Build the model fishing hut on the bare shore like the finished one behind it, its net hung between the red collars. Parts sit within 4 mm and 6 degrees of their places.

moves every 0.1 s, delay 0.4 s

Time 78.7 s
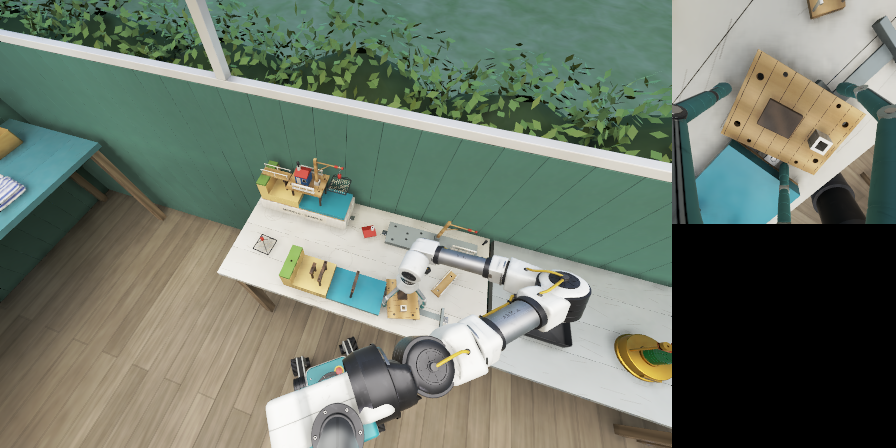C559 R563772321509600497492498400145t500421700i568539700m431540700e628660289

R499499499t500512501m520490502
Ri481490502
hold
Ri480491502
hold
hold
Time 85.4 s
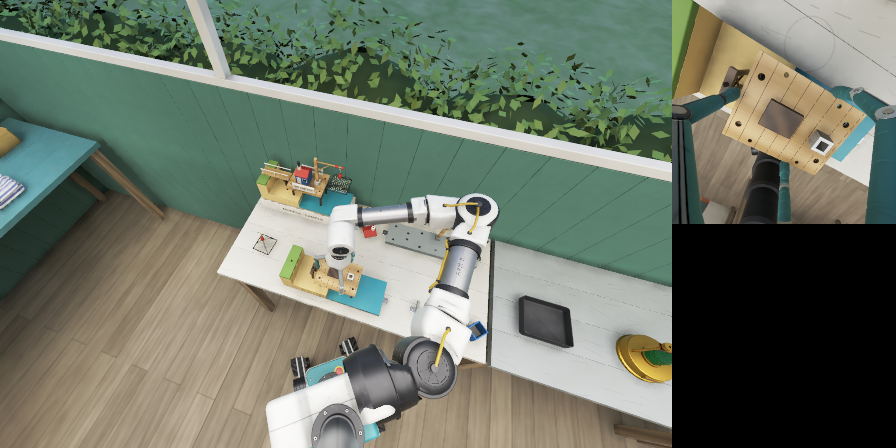C560 R496741334495600502594505468136t500429701i565539700m434539700e585648337

R498503499500500497500
R498502499
hold
hold
hold
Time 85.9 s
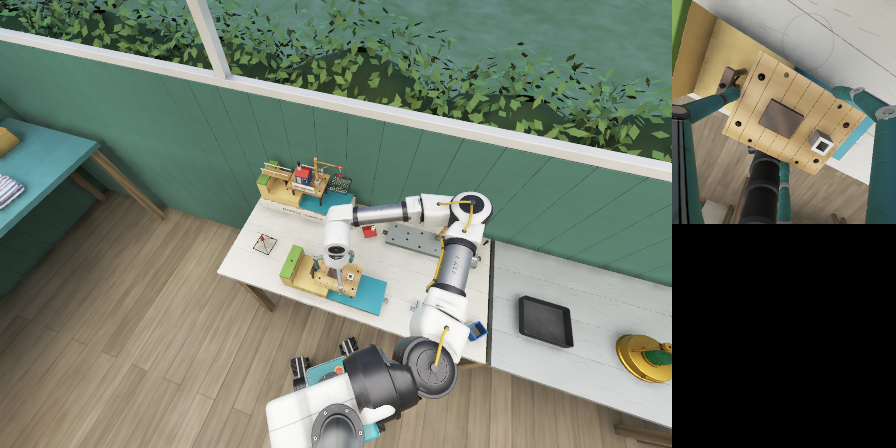C560 R495742334499600501595501468136t500429701i565539700m434539700e581648339

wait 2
R499500498
hold
Rt500506501
Rm523492502
hold
Rt500506500
hold
Rt500497500i503502500m497502500
hold
R499500499500500500500t500498501i503502500m496502500
Ri503502500m496502500
Rt500499500i503502500m496502500
Rt500498499i503501500
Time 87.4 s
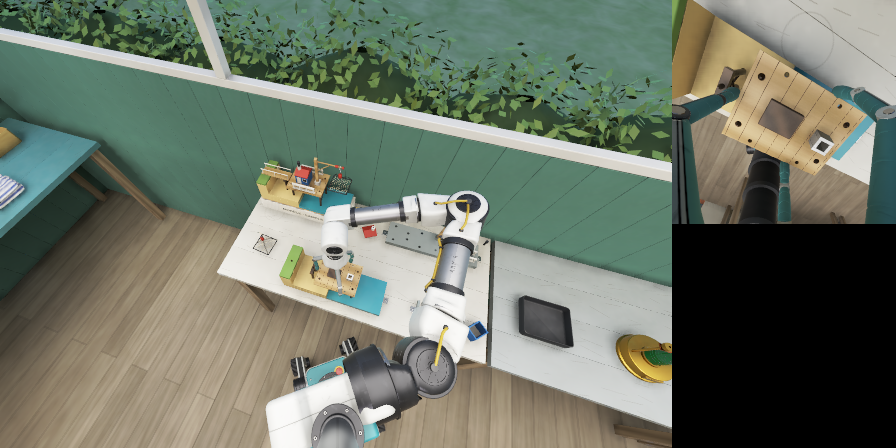C560 R495743334500600501595500468141t500427701i568541700m432541700e580648339

Rt500497499i502500500
Rt500497499
Ri501500499m499499499
hold
Rt500499500i501500500
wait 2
